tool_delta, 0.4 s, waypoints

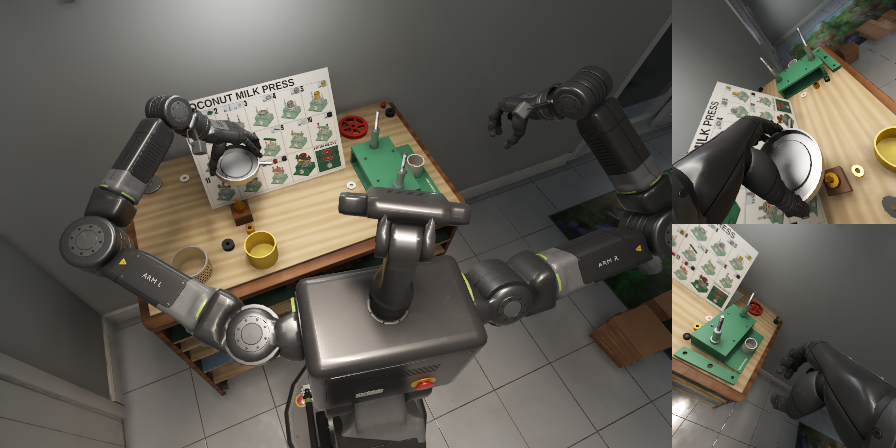R 386 657 679, 0 100 0, -36 0 93, 28, tips 15 25 124, 24 68 125, 7 68 125, -10 40 66, -22 40 59. L -241 770 698, 0 100 -1, -85 -1 -53, 96, tips 15 16 121, 21 -109 123, 4 -108 125, -13 -104 122, -28 -101 104. Base. Camera 977, 1 83 55, 100 -1 0

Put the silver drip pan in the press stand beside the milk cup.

R499500500t500499500i500500500m500500500r500500500l500500500 L532401481501500494499t498489502i498509503m502507500r502504501l500499500 B500500500
